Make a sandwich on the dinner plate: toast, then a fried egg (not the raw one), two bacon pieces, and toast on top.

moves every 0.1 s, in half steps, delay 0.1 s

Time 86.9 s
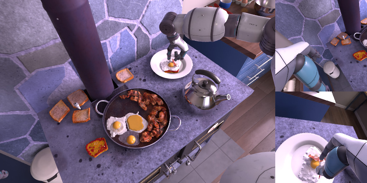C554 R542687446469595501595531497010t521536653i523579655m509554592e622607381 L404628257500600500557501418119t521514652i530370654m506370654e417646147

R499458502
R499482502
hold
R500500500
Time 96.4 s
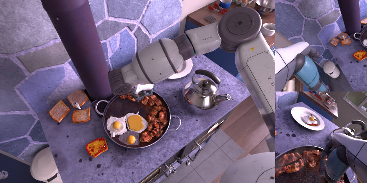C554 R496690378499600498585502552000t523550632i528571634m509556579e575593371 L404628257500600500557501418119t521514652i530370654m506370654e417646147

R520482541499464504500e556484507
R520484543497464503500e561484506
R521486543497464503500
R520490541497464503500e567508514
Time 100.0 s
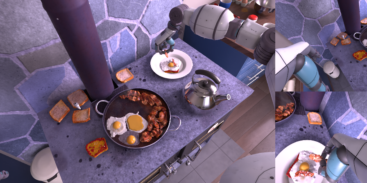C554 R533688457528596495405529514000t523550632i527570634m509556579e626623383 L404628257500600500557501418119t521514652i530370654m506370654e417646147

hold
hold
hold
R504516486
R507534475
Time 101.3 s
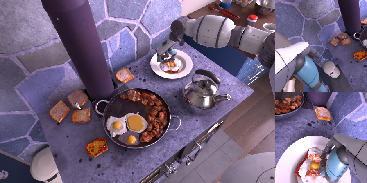C554 R536702450529596496405530512000t523550632i527570634m509556579e632627383 L404628257500600500557501418119t521514652i530370654m506370654e417646147

Rt502488501i499509501m500497511
Rt502488501i499509501m500499510
Rt501491501i499507501m500500507
Rt500496500i499503500m500501504
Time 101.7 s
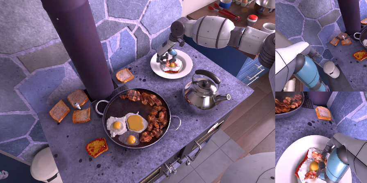C554 R536703450529596496405529512005t524540633i526578635m509553589e632628383 L404628257500600500557501418119t521514652i530370654m506370654e417646147

Ri499500500
Rt500501500i500499500
R498500501t500501500
R496500501
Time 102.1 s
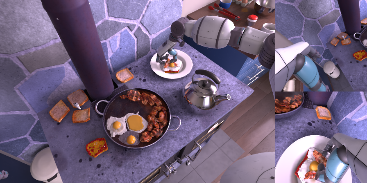C554 R536703450529596496405529512011t524536633i526580635m509554593e632628383 L404628257500600500557501418119t521514652i530370654m506370654e417646147

R494500500
R492500500
R492500500
R492500500
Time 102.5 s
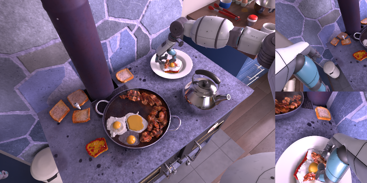C554 R535703450529596496405529512010t524537633i526580635m509554593e631628383 L404628257500600500557501418119t521514652i530370654m506370654e417646147

R494496500
R493494502
R493490502
R494488500
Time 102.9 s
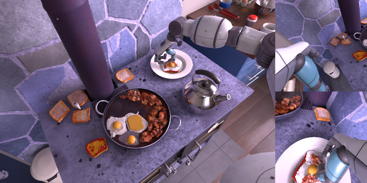C554 R533702451529596496405529512010t524537633i526580635m509554593e629628383 L404628257500600500557501418119t521514652i530370654m506370654e417646147

hold
hold
hold
R500478500
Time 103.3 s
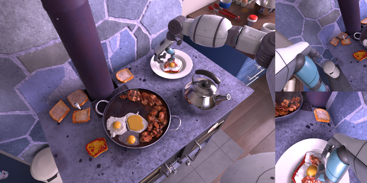C554 R532700451529596496405529512010t524537633i526580635m509554593e629627384 L404628257500600500557501418119t521514652i530370654m506370654e417646147

R500452500e501476496
R500430500e499464496
R500424500
R498438499
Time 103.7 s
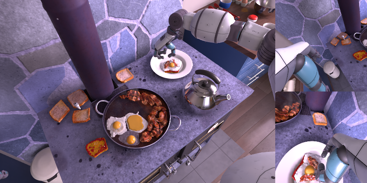C554 R533689451529596497405529512010t524537633i526580635m509554593e629623383 L404628257500600500557501418119t521514652i530370654m506370654e417646147

R500460500
R499482502
R499494502
hold
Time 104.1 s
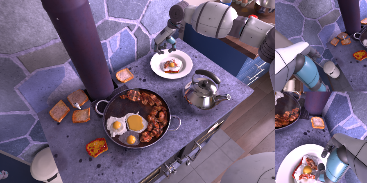C554 R532682451529596496405529512010t524537633i526580635m509554593e629620383 L404628257500600500557501418119t521514652i530370654m506370654e417646147

hold
Rt500499502i500501503m500500501
Rt500491510i499511512m499502514
Rt500477519i500530519m498512538
Rt501463518i505542515m499547556
Rt499462510i508535506m501571546
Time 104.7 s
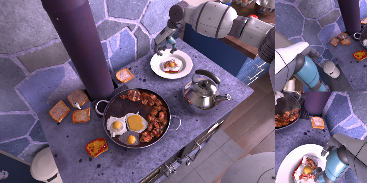C554 R532682451529596496405529512038t525522648i525601652m507558619e629620383 L404628257500600500557501418119t521514652i530370654m506370654e417646147

Rt498473501i507516500m502554524
Rt497487498i504507498m502532503
Rt498494498i502503499m501514499
hold
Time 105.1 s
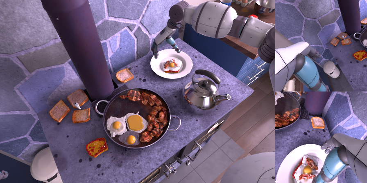C554 R532682451529596496405529512116t522489653i533628654m509623655e629620383 L404628257500600500557501418119t521514652i530370654m506370654e417646147

R501500498t499504501i500497501m500498500
R489496487500498500500t499508501i500492501m500491500
R475490470499496502500t500512501i500489501m500488500
R458488449501494502500t500512500i500489500m500489500e499486498
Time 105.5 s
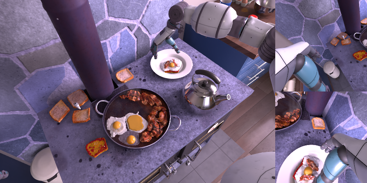C554 R531681449529596497405529511110t521493653i533623655m509622654e629620383 L404628257500600500557501418119t521514652i530370654m506370654e417646147

R446488433501494502500t500511500i500490500m500489500e494484498
R437490421499492502500t500511500i500490500m500489500e488484499
R433490418499488504500t500511500i500489500m500489500e488488499
R433498418498488506500t500511500i500489500m500489500e483494502
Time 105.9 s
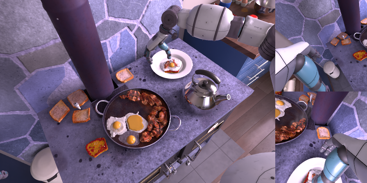C554 R518679434527596499404528505082t522507653i533610655m509609654e627616382 L404628257500600500557501418119t521514652i530370654m506370654e417645147

R433498418498488506500t500511500i500489500m500489500e479496502
R433498418499486504500t500510500i500489500m500488500e472496503
R431500417499486504500t500509500i500489500m500488500e466496503
R431500417498488506500t500509500i500489500m500489500e464494503
